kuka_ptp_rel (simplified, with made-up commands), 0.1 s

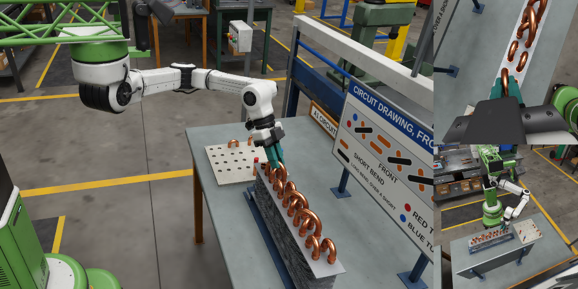R joints -54 77 88 105 -83 -66 10, 816 -97 227, 25 -43 -87, -86 -50 0, 15. Torso joints 488. Base. Camera 426 -890 856, 20 81 -55, 97 -22 2

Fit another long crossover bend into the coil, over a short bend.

PTP_REL {A1 0.01, A2 -0.05, A3 -0.02, A4 0.00, A5 0.06, A6 0.08, A7 0.01}
GRIP(25.1)
